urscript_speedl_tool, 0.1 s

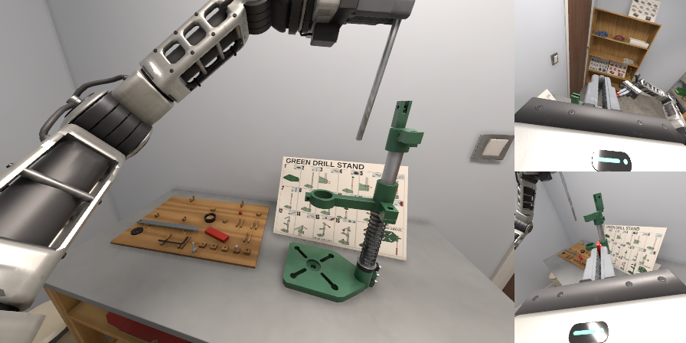R 397 78 144, -51 3 86, 86 0 51, 5. L 201 -130 310, 99 11 -12, -12 2 -99, 9. Base. Head 22 20. Camera 447, 0 34 94, 100 0 0

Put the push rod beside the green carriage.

speedl(in_tool([0.000, 0.000, 0.000, 0.00, 0.00, 0.00]), a=5) # right
rq_move(254) # right
speedl(in_tool([0.067, 0.006, 0.155, 0.05, 0.28, -0.08]), a=5) # left
rq_move(255) # left
set_base([0.000, 0.000, 0.00])
set_head([0.00, 0.00])
